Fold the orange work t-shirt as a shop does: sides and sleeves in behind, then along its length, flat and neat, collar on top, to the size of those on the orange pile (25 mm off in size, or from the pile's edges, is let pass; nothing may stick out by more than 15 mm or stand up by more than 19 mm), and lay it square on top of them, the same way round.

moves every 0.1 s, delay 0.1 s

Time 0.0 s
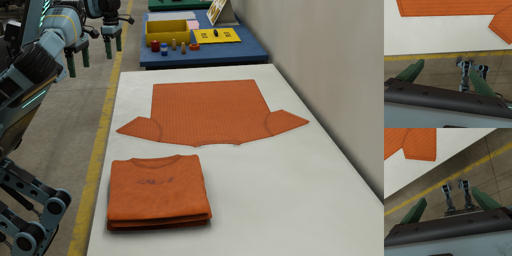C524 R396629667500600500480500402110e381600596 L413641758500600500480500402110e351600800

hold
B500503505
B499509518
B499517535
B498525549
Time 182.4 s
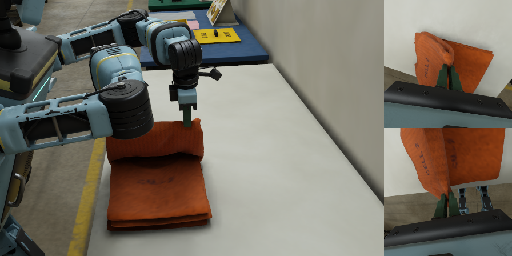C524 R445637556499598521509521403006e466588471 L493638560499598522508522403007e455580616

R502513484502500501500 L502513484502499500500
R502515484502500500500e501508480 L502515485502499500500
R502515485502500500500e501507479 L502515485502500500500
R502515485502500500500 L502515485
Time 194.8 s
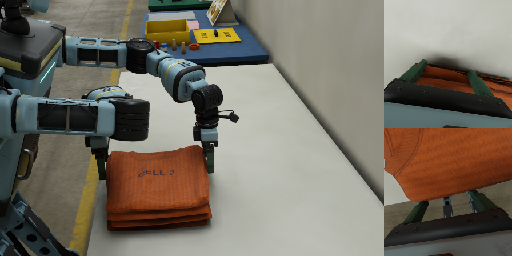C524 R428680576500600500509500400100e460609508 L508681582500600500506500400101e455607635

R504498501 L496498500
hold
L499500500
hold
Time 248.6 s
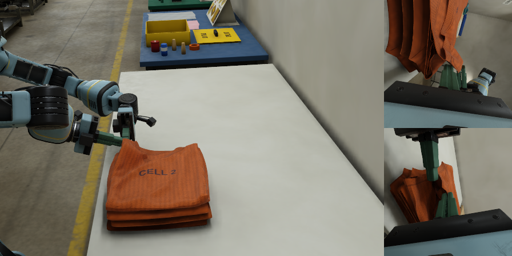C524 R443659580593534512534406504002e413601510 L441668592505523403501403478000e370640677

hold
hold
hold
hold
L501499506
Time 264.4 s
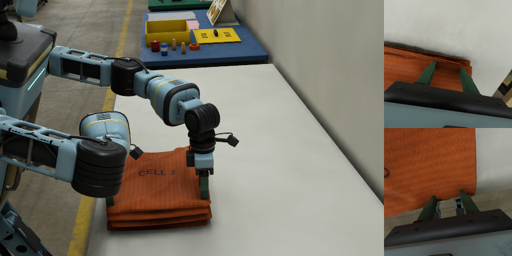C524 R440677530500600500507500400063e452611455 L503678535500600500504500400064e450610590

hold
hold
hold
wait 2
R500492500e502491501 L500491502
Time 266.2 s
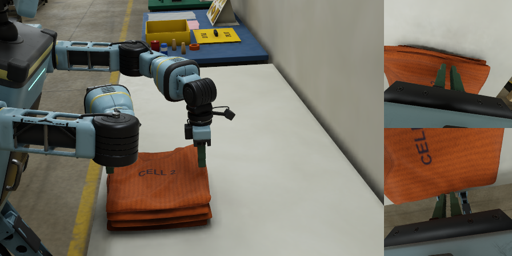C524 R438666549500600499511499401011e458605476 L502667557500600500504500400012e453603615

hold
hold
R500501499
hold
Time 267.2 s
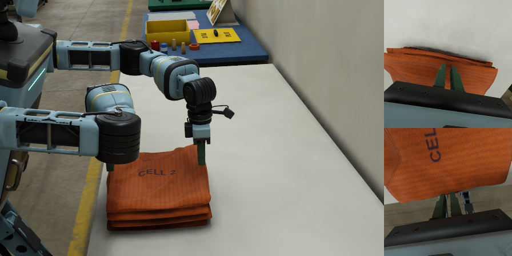C524 R437667553500600500512500401011e458606479 L502668561500600500504500400012e452604619

R500509500 L500508500
R500512500 L500512500
R500514500 L500513500
R500515500 L500514500
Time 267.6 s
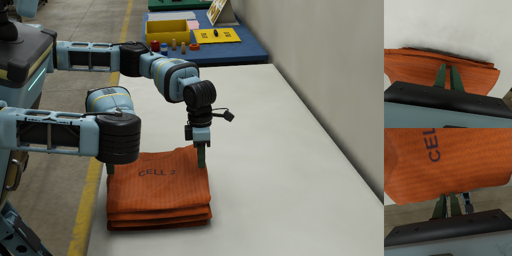C524 R437670553500600500512500401011e458607480 L502671561500600500504500400012e452605619

R500514500 L500513500
R500512500 L500512500
R500510500500500500540 L500510500500500500540
R500506500500500500540 L500506500500500500540
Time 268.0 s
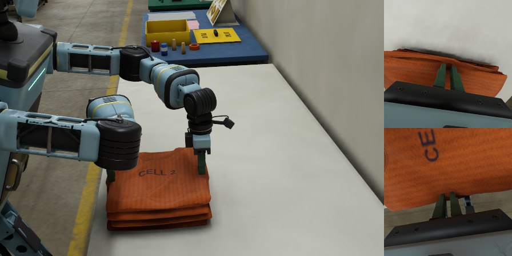C524 R437676553500600500512500401011e457611480 L502677561500600500504500400012e452609618

R500503500500500500540 L500502500500500500540
R500502500500500500540 L500501501500500500540
R500502500500500500540 L500502501500500500540
R500502500500500500540 L500502501500500500540e501497500
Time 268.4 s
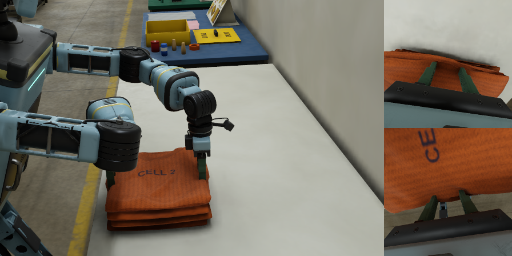C524 R437677553500600500512500401059e457612480 L502678560500600500504500400062e452609618

L500501501500500500528
L500501501
hold
hold
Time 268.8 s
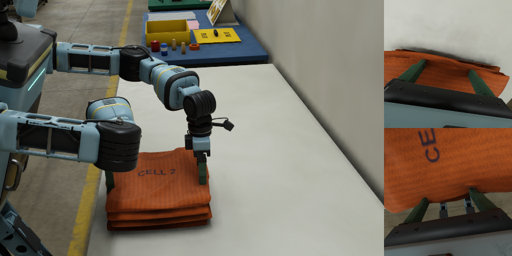C524 R437677554500600501512501401098e457612480 L502678561500600500504500400104e452608618

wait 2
R501490500 L500490501
R501480500499500500492 L500480502500500500490
R500478503 L500477504500499500500
R498482506500500501490 L499482507500499500490
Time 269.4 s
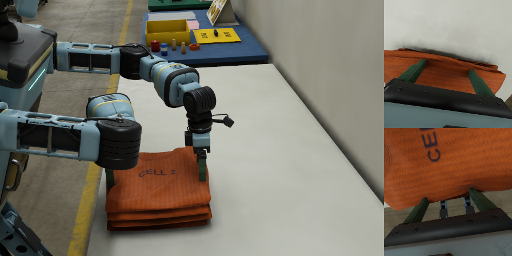C524 R438673554500600500512500401092e458610480 L502674561500600500504500400100e452606619

R498485512500500501481 L498486514500499500480
R498488518500500500470e500490519 L498489522500498500463
R497492523 L497493527500498501500
R496495525500500500475 L496495529500498501471
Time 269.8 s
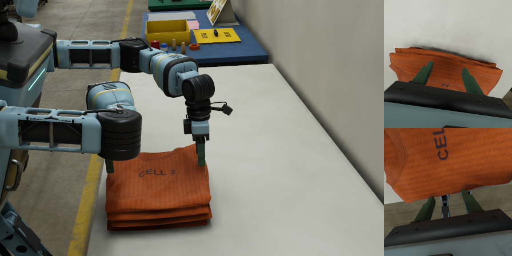C524 R437666558500600500512500401057e458606485 L502667567501600500506500400062e451603625

R496498524 L496499529500497500500
R496500523500500500473 L496501528500497500473e492497524
R496503523 L496505528500497500500e492498522
R497506522 L497506527500497500500
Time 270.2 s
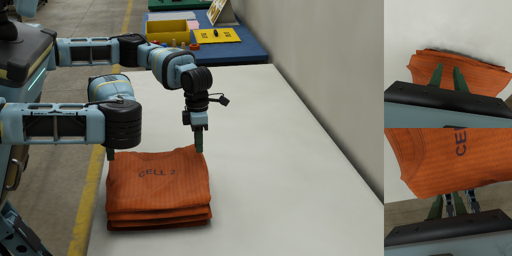C524 R436665569500600500512500401018e457605495 L500666579500600500510500401019e449602636

R498509515 L498509518
R499511505 L499511506
R500513500 L500513499
R501513499 L501513499
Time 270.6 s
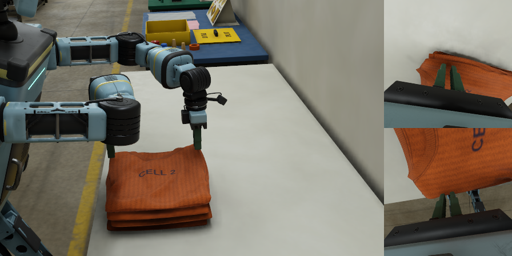C524 R435668575500600500512500401011e456608502 L499670587500600500513500401012e446603642

R500513500 L501512500
R500513500 L500512501
R500513500 L499512500
R500512500500500500540 L500511499500500500540
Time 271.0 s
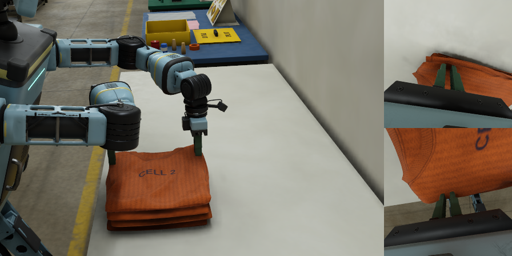C524 R435674575500600500512500401011e455611501 L500675587500600500513500401012e446606641

R500508500500500500540 L500507499500500500540
R500503500500500500540 L500503500500500500540
R500502499500500500540 L500502501500500500540
R500502499500500500540 L500502502500500500540
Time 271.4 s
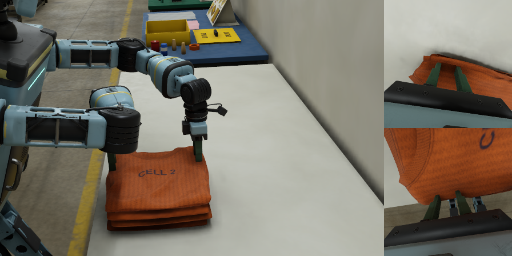C524 R435677575500600500512500401043e455613502 L500678586500600500513500401042e446608640

R501502499500500500534 L500502502500499500536
hold
hold
hold
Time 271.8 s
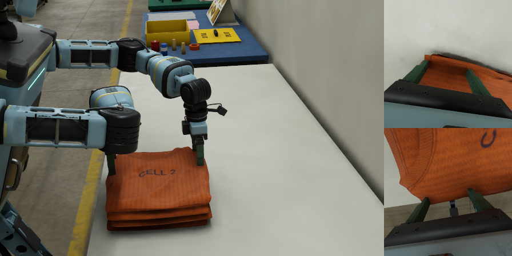C524 R435677575500600500513500401091e455613502 L500678587500600500513500401092e446608640

hold
R501496499 L500497500
R501490499 L500491500
R501485499 L500487500
R500481500500500500493e503487500 L500484500500500500495
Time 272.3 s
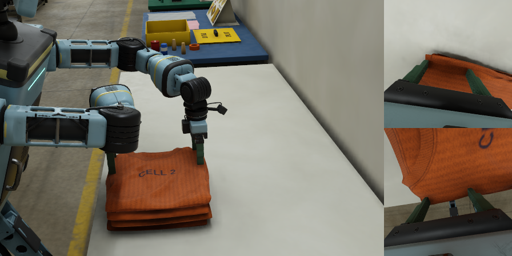C524 R435675575500600500512500401092e455612501 L500676587500600500513500401092e446607641

R498480499e503486500 L499482500e501488502
R497480498500500500489e502488499 L498482500500500500492
R494480496 L496481499
R490481493500500500493 L492483497500501501492
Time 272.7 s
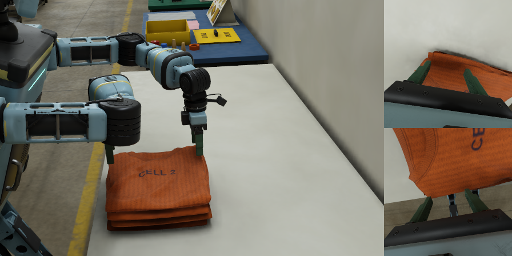C524 R434667575500600500512500401077e456606501 L499669587500600500513500401079e446602642

R488481491 L490483496
R486483490499500500494 L487484496500500500493
R484485489 L486486496
R484487489500500500496 L486488495500500500496
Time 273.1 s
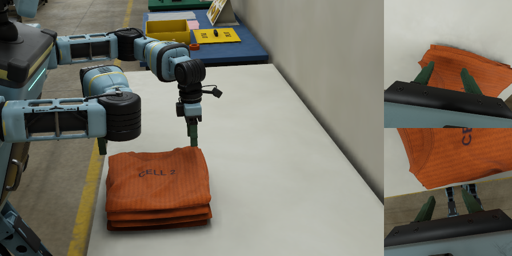C524 R429659571500600500512500401064e457603500 L495662585500600500513500401064e445599644

R486490490 L487491495
R488493491 L489493496
R493496495 L494496498
hold
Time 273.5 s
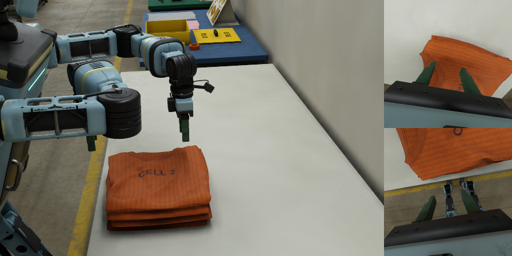C524 R423654567500600500512500401060e457600498 L490657583500600500513500401060e445597646

R500500500
hold
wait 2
L499500499
hold
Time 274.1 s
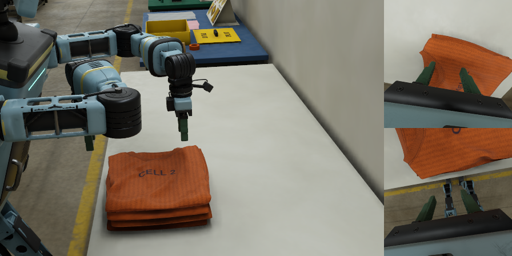C524 R422654567500600500512500401060e457600498 L489657583500600500513500401060e444597646

hold
hold
R500500491500500500504 L494498498500500500505
R501499481500500500511 L488497496500500500512
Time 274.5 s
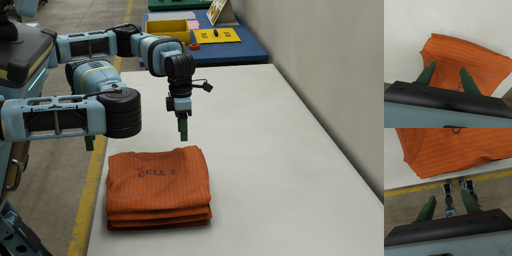C524 R422654566500600500512500401060e457600498 L489657583500600500513500401061e444597646

R502498473 L483496494e498494503
R502498469500500500509 L481495493500500500508
R502498466 L478494492
R503498463499500501508 L475495492500500501508
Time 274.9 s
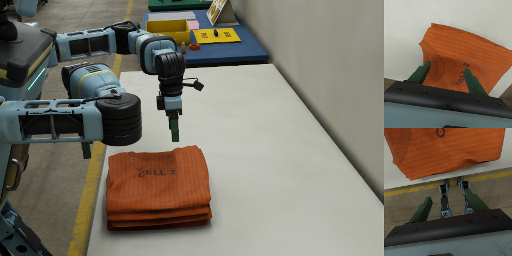C524 R423653554500600501512500401080e458600488 L481655580500600500513500401080e444595648

R503497462 L475494491
R503498462500500500507e498495459 L476494491500500500507
R503498464 L477495492
R502498467499500500505 L479495493501500500505
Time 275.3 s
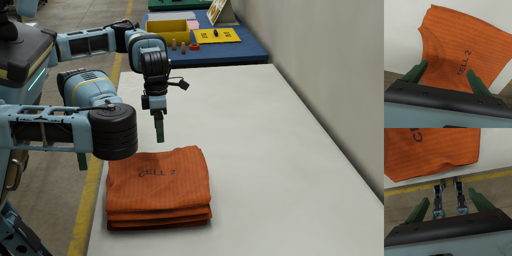C524 R424652538500600501512501401095e458599471 L470652577500600500513500401095e443594649

R502498472 L482495494
R502499478 L486497495500500501500
R501499487 L492499497
R500500496500500500500
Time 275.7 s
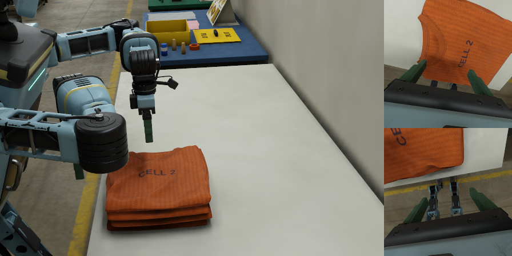C524 R424651527500600500512500401100e455598457 L463651575500600500513500401100e443593649

hold
hold
R505502502500500500490 L500503499500500500491
R510505504500500500477 L501506499500500500480
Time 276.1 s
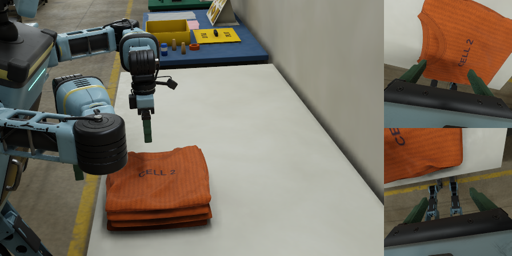C524 R424651527500600500512500401100e454599456 L463651575500600500513500401100e443594649

R513507506 L502508499e501500498
R514507507500500500476 L502508499500500500482
R514508507 L501509498
R515510507500500500479 L501511498500500500485
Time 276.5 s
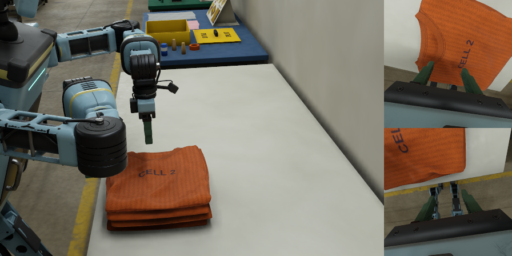C524 R430654529500600500512500401060e454600456 L464654574500600500513500401067e443594648

R515510508 L501511498
R514510508500500499476 L501512498500500500482
R513511508 L502513499
R512513508500500500480 L502513499500500500483
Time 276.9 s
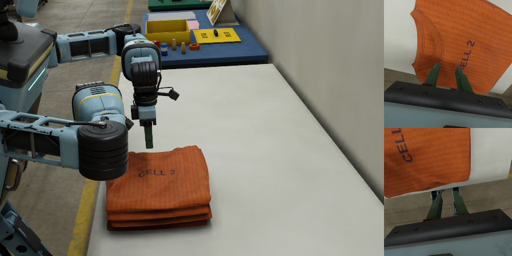C524 R436659532500600500512500401022e454603458 L464659573500600500513500401035e444597647

R511513508 L502513498
R509513508500500500497 L502514498500500500495
R507513508 L501514498
R506514508501500500495 L501514498
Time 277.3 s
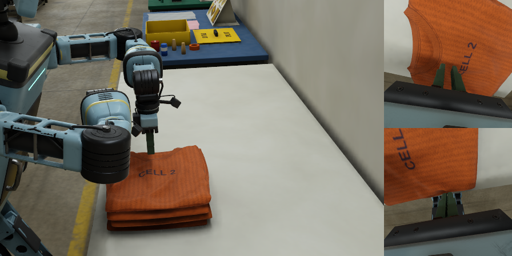C524 R440664536500600500512500401001e455606460 L465665572500600500513500401016e444600646

R504514506 L501513498
R501513503 L501512499
R498512501 L500510499
R497512500 L500509500500500500497
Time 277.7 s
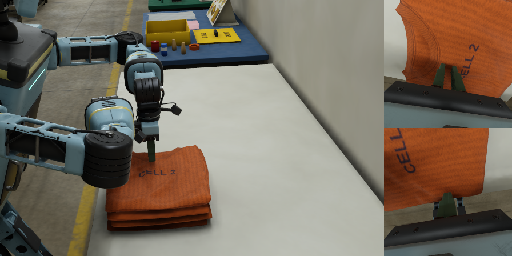C524 R442670538499600500512500401000e455610462 L465671572500600500513500401016e445603645

R497511499e499504501 L500508500
R497510499e500502501 L500507500
R498507500 L500506500
R499506500 L500506500
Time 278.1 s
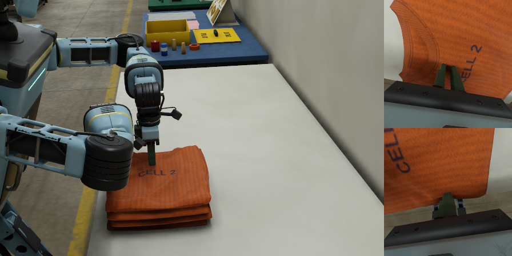C524 R441675537500600500512500401000e455612462 L465674572500600500513501401013e445605645

R500505500 L501504500e500498500
R500505500 L500503500
R500504500 L500502500
L500503500
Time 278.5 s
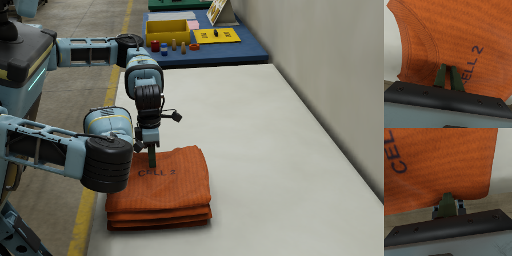C524 R440677538500600500512500401000e454613462 L465676572500600500513500401013e445605645

hold
R500501500
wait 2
R499502500 L500502500
L500503500
R499502500 L500504501
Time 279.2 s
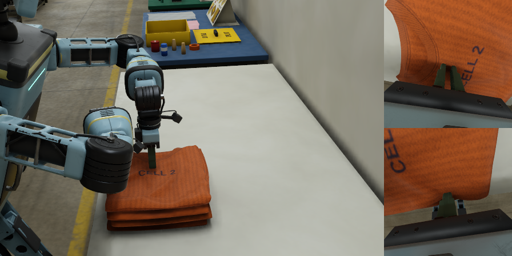C524 R440677538500600500512500401000e454613462 L465676572500600500513500401013e445606644

R499503500500500500512 L500504501500500500509
L500504500
hold
R499502499
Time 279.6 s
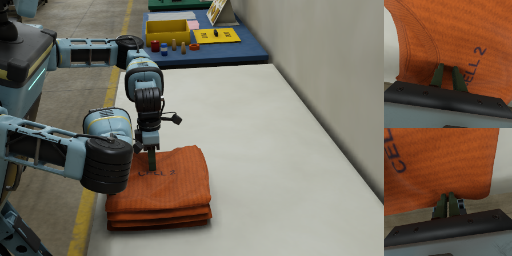C524 R440677538500600501512501401011e454613462 L465678572499600500513501401022e445607644

R499502499499500500513 L501500500500500500510
hold
hold
hold
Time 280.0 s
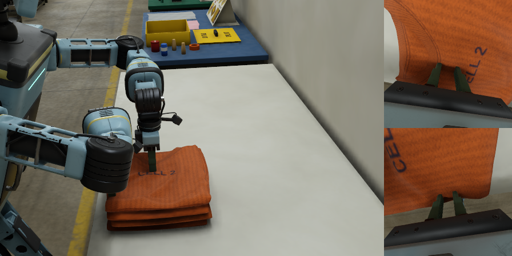C524 R440677538501600500512500401023e454613463 L465678572499600501513501401032e445607644

R500502499500500501512 L500501499500500499510
hold
hold
L500500500
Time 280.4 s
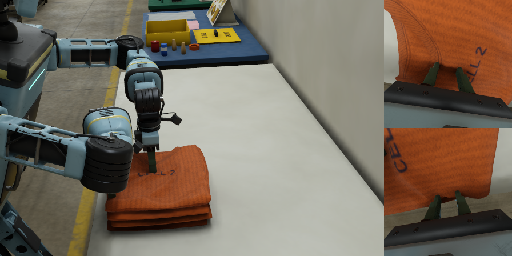C524 R440677538500600500512500401035e454613463 L465678572500600500513500401041e445607644

R500503499500500500509 L500500500500500501505
hold
hold
R500502499
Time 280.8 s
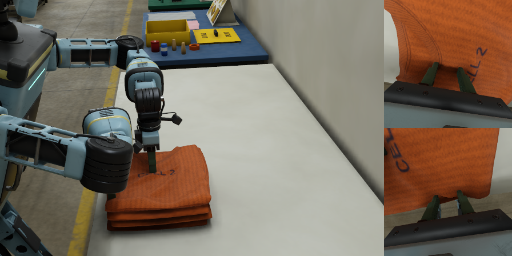C524 R440677538500600500512500401043e454613462 L465678572500600500513500401046e445607644

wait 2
R500499499 L501498500
R500495499 L501495500
R500492500 L500491500
R500489500 L499489500
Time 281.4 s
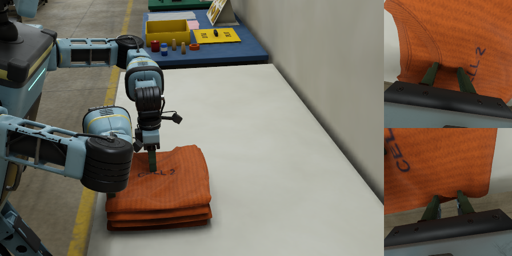C524 R440676537500600500512500401044e454613462 L465676572500600500513500401046e445606644

R500486500 L500487500
R499484500500500500518 L500485500500500500517
R497483498 L501482500
R495482497500500500533 L502480500500500500528
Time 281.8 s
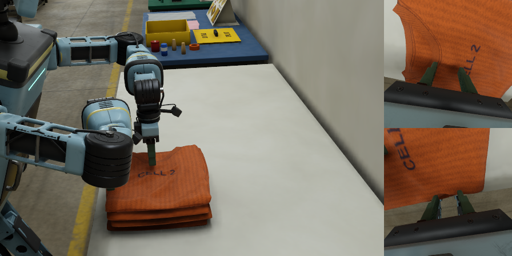C524 R440669537500600500512500401052e455610462 L465670572500600500513500401058e445604645

R492483495 L503479499
R488483493499500500517 L503478499500500500514
R486483491 L504478499e501486499
R486484491500500501509 L504479499500500500508e501486499
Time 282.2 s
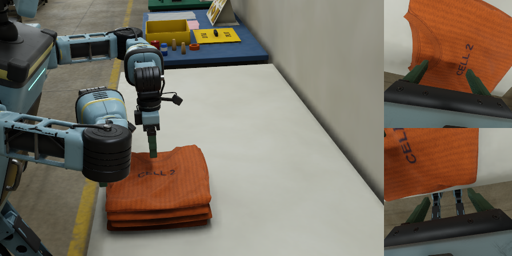C524 R435662535500600500512500401091e455606461 L466661571500600500513500401092e445599645

R487487492 L504482499e501489498
R489490494 L504485499
R494494497 L502491499
R498498499
